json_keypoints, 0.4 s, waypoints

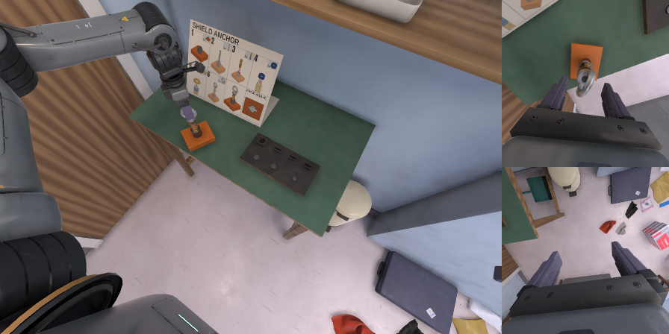R 448 -437 333, 1 1 -100, 1 -100 -1, 94. L 494 490 193, 0 0 -100, -54 -84 0, 64. Base. Head 33 66. Camera 210 33 770, 34 22 -91, 54 -84 0
{"right": {"points": [446.8, -438.5, 453.2, 447.6, -380.0, 333.9, 449.1, -494.0, 332.5]}, "left": {"points": [494.0, 490.1, 312.6, 471.0, 454.7, 192.6, 516.6, 525.2, 192.5]}, "base": [0.0, 0.0, 0.000], "head": [0.576, 1.149]}

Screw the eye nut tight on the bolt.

{"right": {"points": [446.8, -438.5, 452.9, 447.5, -380.0, 333.6, 449.1, -494.0, 332.2]}, "left": {"points": [494.3, 490.0, 312.6, 507.2, 450.0, 192.7, 481.6, 529.8, 192.5]}, "base": [0.0, 0.1, 0.000]}
